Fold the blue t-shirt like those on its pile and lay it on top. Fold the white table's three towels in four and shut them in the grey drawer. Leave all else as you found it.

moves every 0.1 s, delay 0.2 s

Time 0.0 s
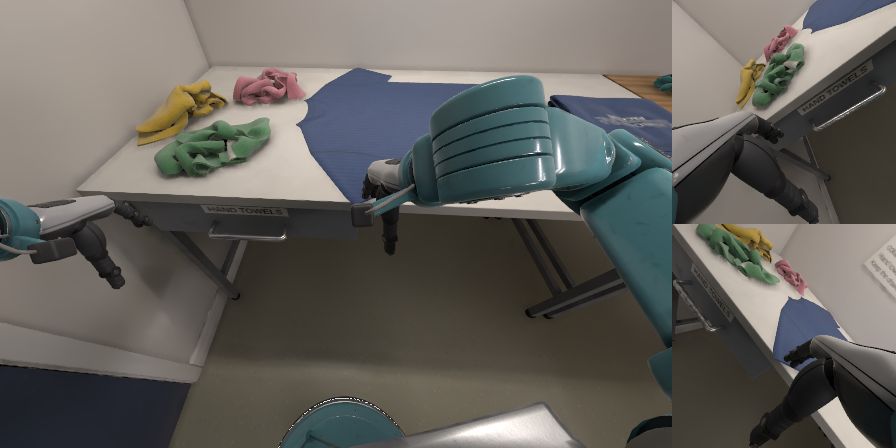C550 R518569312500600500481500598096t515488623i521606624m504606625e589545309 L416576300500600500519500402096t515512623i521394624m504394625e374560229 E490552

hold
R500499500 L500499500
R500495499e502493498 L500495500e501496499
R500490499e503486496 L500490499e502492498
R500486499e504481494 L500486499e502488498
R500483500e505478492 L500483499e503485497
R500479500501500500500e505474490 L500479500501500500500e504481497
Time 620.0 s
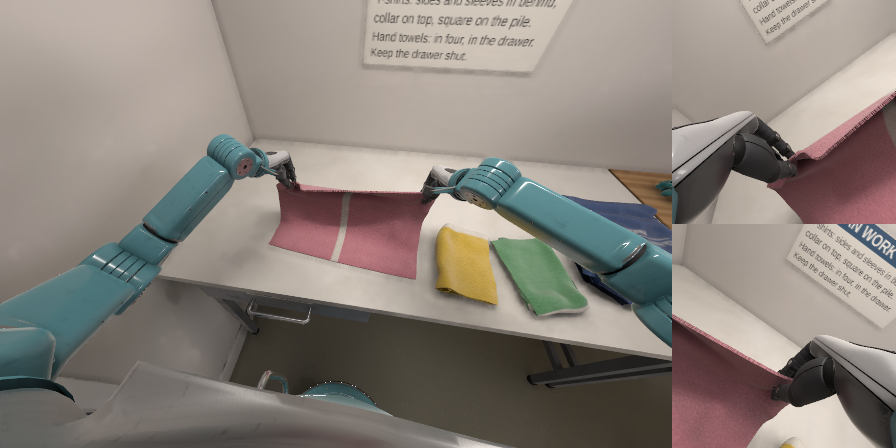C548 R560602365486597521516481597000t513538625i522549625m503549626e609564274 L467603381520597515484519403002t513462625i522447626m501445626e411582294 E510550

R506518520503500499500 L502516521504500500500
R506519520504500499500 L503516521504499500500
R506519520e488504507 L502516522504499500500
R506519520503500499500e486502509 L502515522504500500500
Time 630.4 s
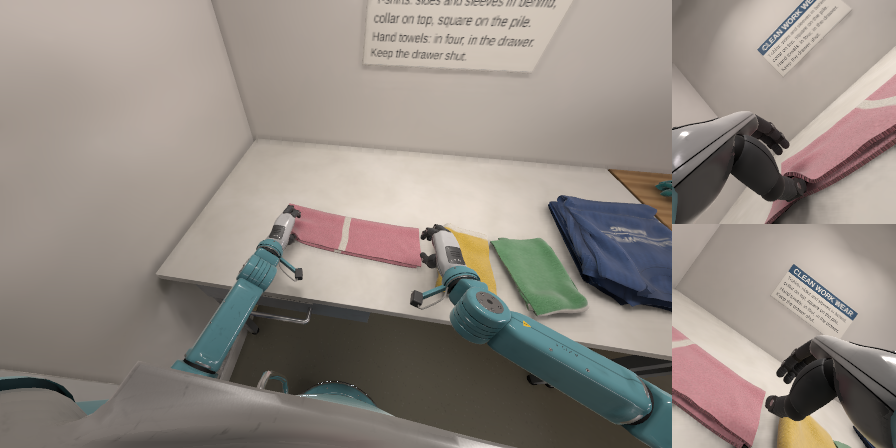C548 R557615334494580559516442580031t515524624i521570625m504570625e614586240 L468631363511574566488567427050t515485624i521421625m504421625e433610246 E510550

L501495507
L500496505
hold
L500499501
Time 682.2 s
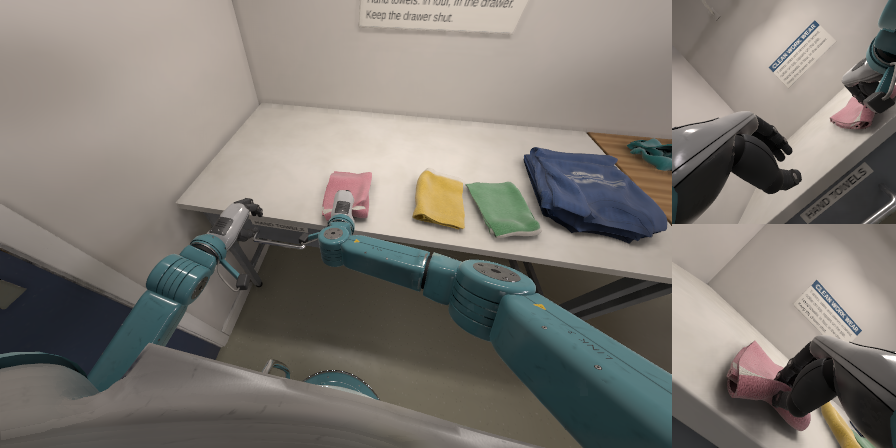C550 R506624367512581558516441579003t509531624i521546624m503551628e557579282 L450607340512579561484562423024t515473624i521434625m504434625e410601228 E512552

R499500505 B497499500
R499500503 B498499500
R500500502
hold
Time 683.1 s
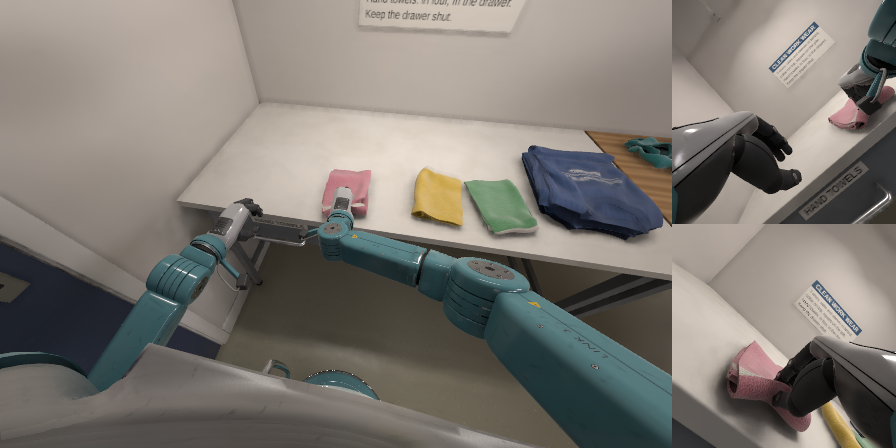C550 R506623370512581558516441579003t509531624i521546624m503551628e555578283 L450607340512579560484562423024t515473624i521434625m504434625e410601228 E512552

L498520501502499499500
L498525501503499499500
L498527501503500499500
L498527502503500500500
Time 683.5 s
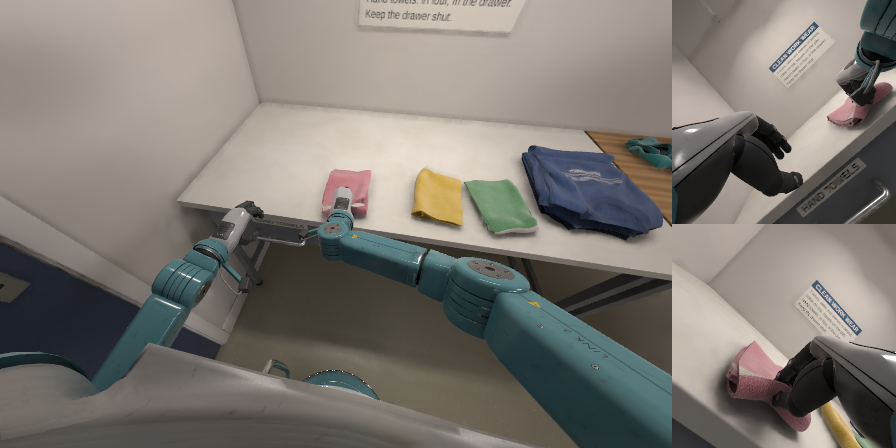C550 R506623370512581558516441579003t509531624i521546624m503551628e555578283 L449611340512578562485563424034t515477625i521429625m504429625e412601226 E512552

L498527502503499500500
L498526502504499499500
L498526503504499499500
L498526504503500499500
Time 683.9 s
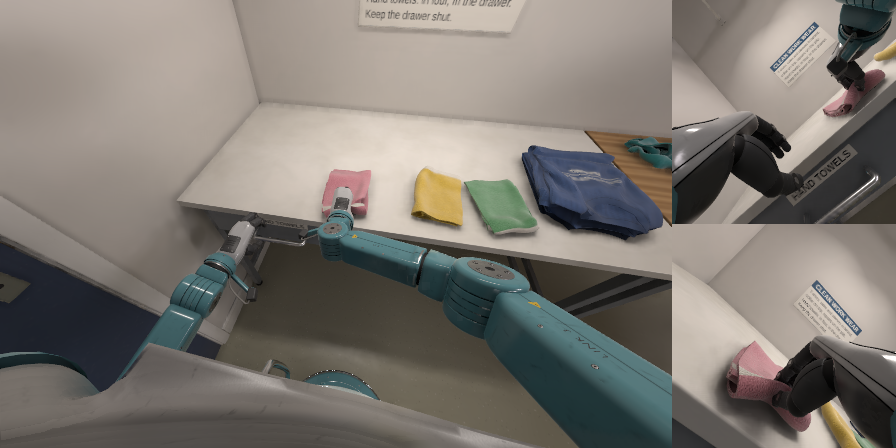C550 R506623370512581558516441579003t509531624i521546624m503551628e555578283 L449623341512574566486567427036t515479624i521428625m504428625e417602223 E512552

L499526505503500499500
L499526506503500499500
L499525508503499500500
L500525510503499500500
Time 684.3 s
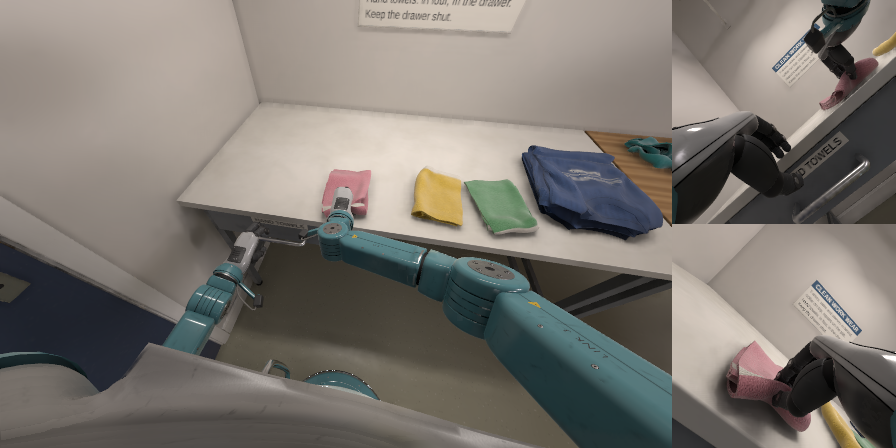C550 R506623370512581558516441579002t509531624i521546624m503551628e555578283 L448634343513571570487571431036t515479624i521428625m504428625e423604224 E512552

L500525511504500499500
L500524511504500499500
L500519510
L501514507501499500500
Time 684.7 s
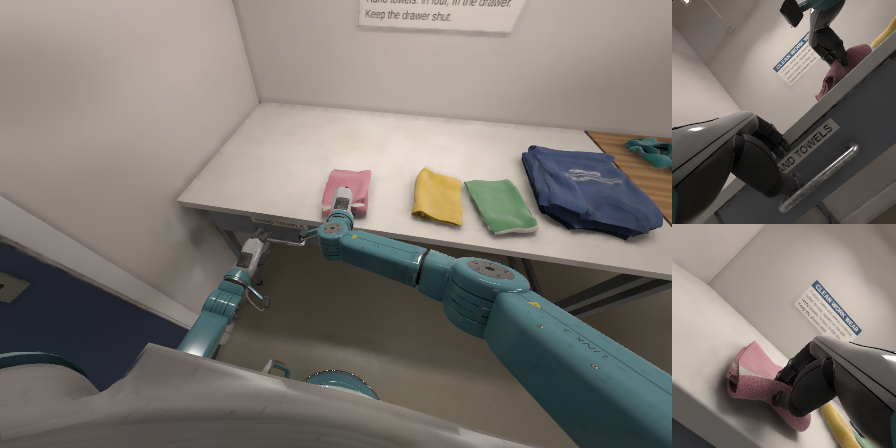C550 R506623370512581558516441579002t509531624i521546624m503551628e555578283 L448644347513566574488575435036t515479624i521428625m504428625e428607229 E512552

L501508504
L500503501500500500500
L500500500
hold
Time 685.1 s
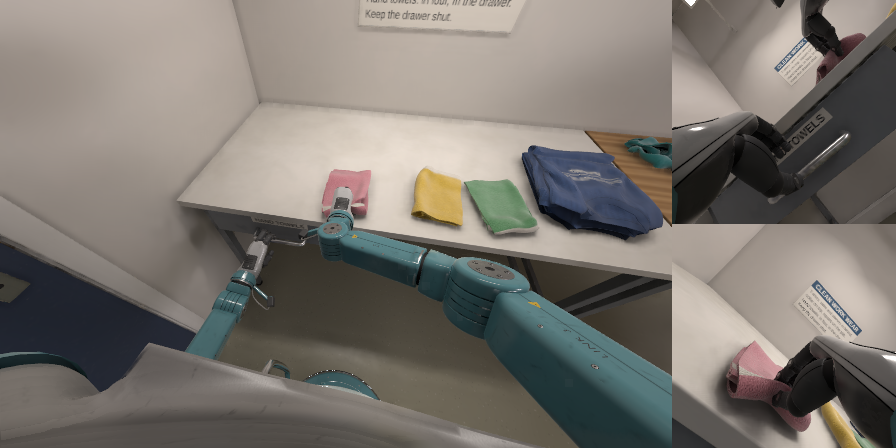C550 R506623370512581558516441579002t509531624i521546624m503551628e555578283 L448651350513564575489576436036t515479624i521428625m504428625e431608235 E512552

hold
L500502503
L501504506
L502507509
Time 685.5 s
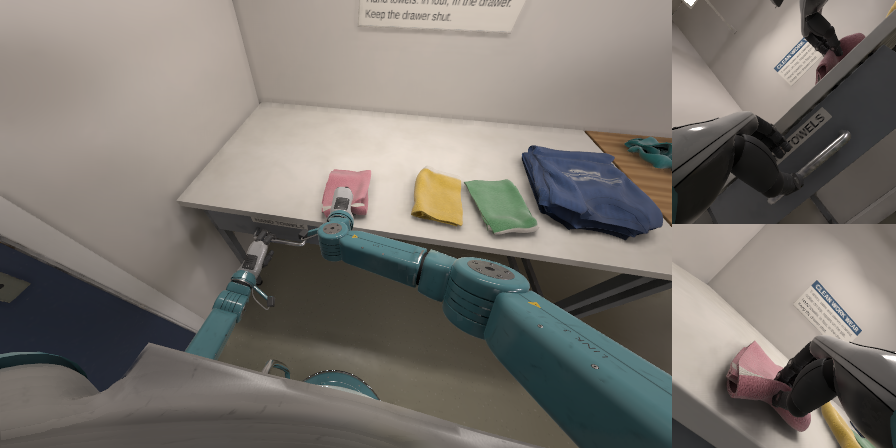C550 R506623370512581558516441579002t509531624i521546624m503551628e555578283 L448651350513565575489576436036t515479624i521428625m504428625e431608235 E512552

L502510511
L502511512
L502511513
L503511513
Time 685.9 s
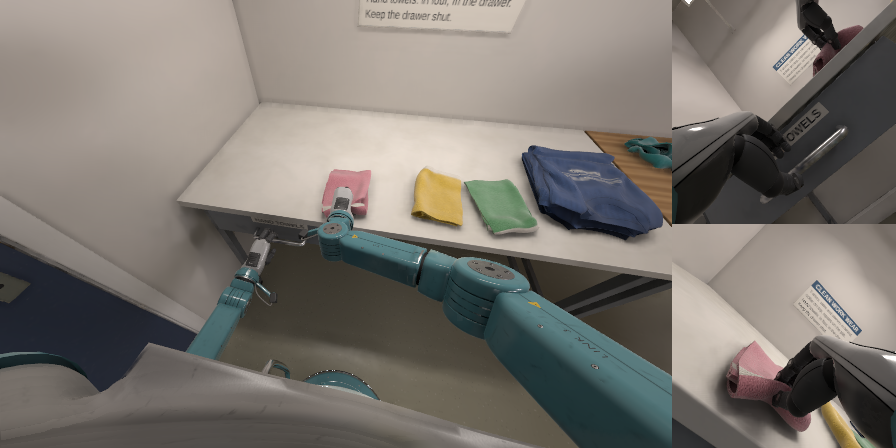C550 R506623370512581558516441579002t509531624i521546624m503551628e555578283 L448654354513564575489577437036t515479624i521428625m504428625e432609239 E512552

L503510512
L502508510
L501506507
hold
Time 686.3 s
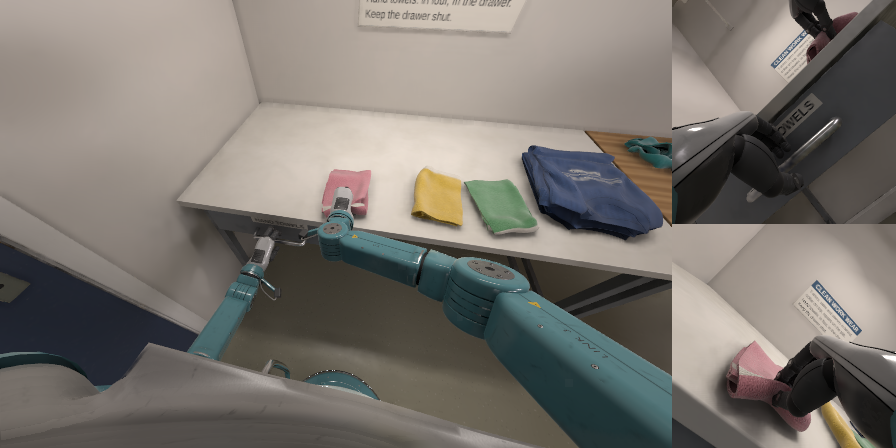C550 R506623370512581558516441579002t509531624i521546624m503551628e555578283 L450659360513564575489577437036t515479624i521428625m504428625e434610247 E512552

L500501501
hold
hold
hold
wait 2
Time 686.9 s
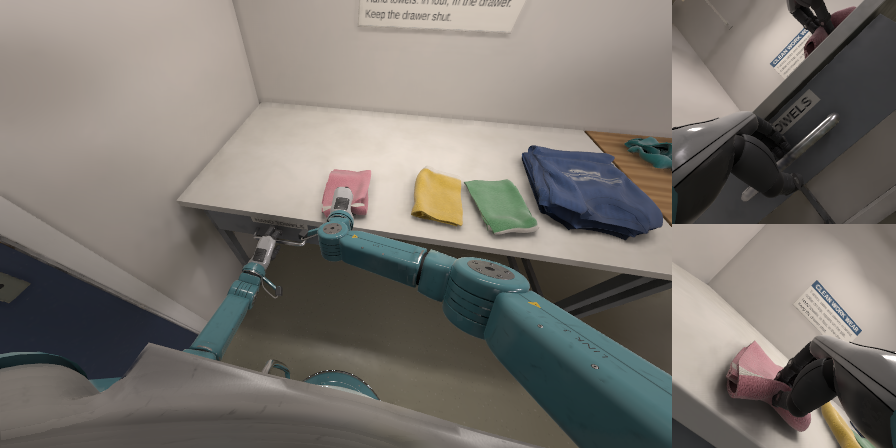C550 R506623370512581558516441579002t509532624i521546624m503551628e555578283 L450660361513564575489576436036t515479624i521428625m504428625e435609250 E512552

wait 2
Lt500494500i500504500m500505500
hold
Lt500494500i500504500m500505500
Lt500495500i500504500m500505500
Lt500495500i500504500m500505500
Li500504500m500505500
